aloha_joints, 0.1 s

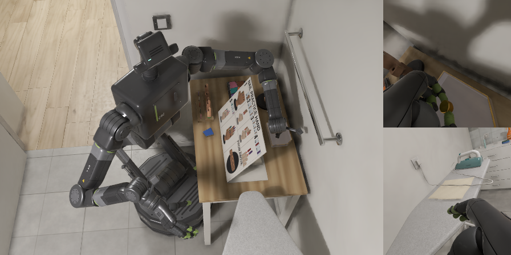R joints -1 47 14 137 -141 61 -93, 449 -283 293, 56 64 -52, 78 -62 8, 96, tips 15 -12 123, 21 106 124, 4 106 125, -13 107 122, -28 104 102. L joints 73 52 -100 89 61 -98 153, 424 404 23, -1 -1 -100, 34 -94 1, 6, tips 18 -31 106, 18 -61 108, 6 -44 66, -10 -40 59, -21 -40 54. Torso joints 286. Base. Camera 794 -599 1525, -40 41 -82, 76 65 -5
[1.278, 0.903, -1.739, 1.558, 1.058, -1.713, 2.677, 0.06, 0.018, -0.031, 0.106, 0.018, -0.061, 0.108, 0.006, -0.044, 0.066, -0.010, -0.040, 0.059, -0.021, -0.040, 0.054, -0.012, 0.823, 0.250, 2.395, -2.464, 1.065, -1.625, 1.00, 0.015, -0.012, 0.123, 0.021, 0.106, 0.124, 0.004, 0.106, 0.125, -0.013, 0.107, 0.122, -0.028, 0.104, 0.102, 0.286, 0.000, 0.000, 0.000]

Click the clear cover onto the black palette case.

[1.353, 0.961, -1.734, 1.661, 1.080, -1.743, 2.679, 0.00, 0.019, -0.040, 0.102, 0.020, -0.050, 0.103, 0.006, -0.044, 0.063, -0.010, -0.041, 0.058, -0.021, -0.041, 0.052, -0.012, 0.823, 0.251, 2.396, -2.463, 1.066, -1.625, 1.00, 0.015, -0.012, 0.123, 0.021, 0.106, 0.124, 0.004, 0.106, 0.125, -0.013, 0.107, 0.122, -0.028, 0.104, 0.102, 0.286, 0.000, 0.000, 0.000]
